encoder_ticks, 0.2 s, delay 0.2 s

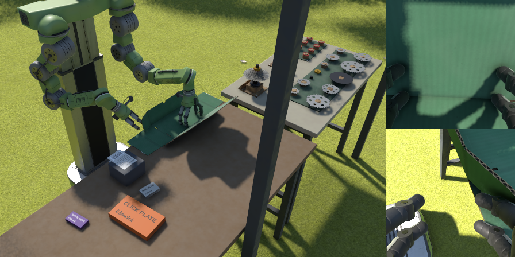R joints -17 -44 39 118 59 -103 70, 334 1 810, 27 56 -79, 95 -31 10, 57, tips 18 -37 147, 18 36 146, -18 37 147, -18 -37 146. L joints 3 -11 61 62 50 -134 -43, 520 220 799, 11 0 -99, 0 100 0, 106, tips 18 61 147, 18 -61 147, -18 -60 147, -18 60 146. Torso joints 627. Base. Camera 1527 -985 2002, -49 60 -63, 77 64 1
1850,1545,2488,3395,2720,876,2843,57,18,-37,147,18,36,146,-18,37,147,-18,-37,146,2086,1919,2745,2754,2622,522,1556,106,18,61,147,18,-61,147,-18,-60,147,-18,60,146,627,0,0,2048

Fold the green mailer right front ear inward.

1913,1663,2575,3242,2904,679,2800,45,18,-30,146,18,27,145,-18,27,145,-18,-27,145,2084,1914,2719,2768,2598,550,1533,91,18,57,147,18,-53,148,-18,-60,147,-18,60,146,626,0,0,2048
